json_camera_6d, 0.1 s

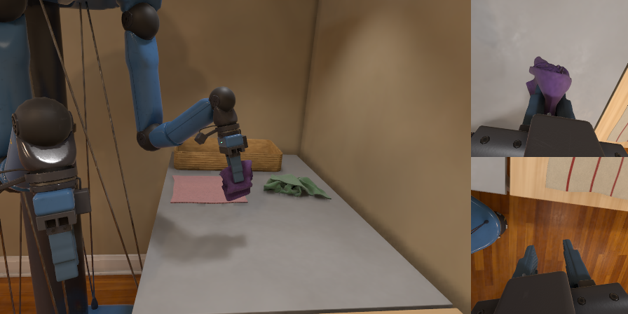R -264 169 509, 10 99 11, 42 6 -90, 40. L 4 58 940, 19 97 13, 30 7 -95, 17. Base. Camera 1306, 6 -96 -28
{"right": {"position": [-0.264, 0.169, 0.509], "rotation": [0.900, -0.138, 0.414, 0.425, 0.058, -0.904], "gripper": 0.040}, "left": {"position": [0.004, 0.058, 0.940], "rotation": [0.936, -0.215, 0.278, 0.299, 0.070, -0.952], "gripper": 0.017}, "base": [0.000, 0.000, 0.000]}

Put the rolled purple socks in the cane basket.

{"right": {"position": [-0.264, 0.169, 0.509], "rotation": [0.900, -0.138, 0.414, 0.425, 0.058, -0.904], "gripper": 0.040}, "left": {"position": [0.018, 0.017, 0.944], "rotation": [0.889, -0.283, 0.361, 0.373, -0.013, -0.928], "gripper": 0.010}, "base": [0.000, 0.000, 0.000]}
